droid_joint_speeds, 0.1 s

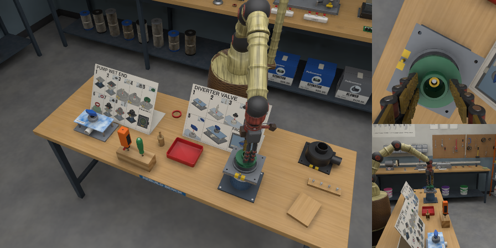R joints 2 26 24 73 0 57 81, 704 -27 223, 0 0 -100, -99 -11 0, 50. Torso joints 248. Base. Camera 1516 -243 1259, -69 -4 -72, -4 100 -2

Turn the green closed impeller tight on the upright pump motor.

[-0.02, 0.05, -0.02, -0.05, -0.07, 0.06, -1.98, 0.62, 0.000, 0.000, 0.000, 0.00]
